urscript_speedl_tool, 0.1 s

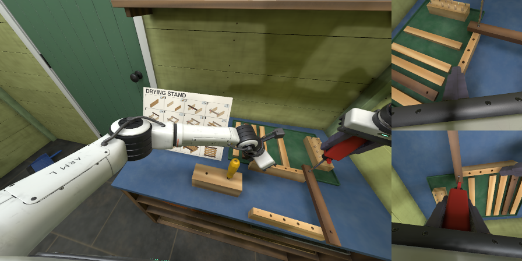R 462 348 263, 17 95 28, -85 -1 53, 42. L 305 482 299, 62 77 16, 25 0 -97, 0. Base. Head 5 45. Camera 1358, 0 70 71, 100 0 0

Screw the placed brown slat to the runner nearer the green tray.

speedl(in_tool([0.000, 0.000, 0.000, 0.00, 0.00, 0.00]), a=5) # right
rq_move(192) # right
speedl(in_tool([0.000, 0.000, 0.000, 0.00, 0.00, 0.00]), a=5) # left
rq_move(255) # left
set_base([0.000, 0.000, 0.00])
set_head([0.00, 0.00])
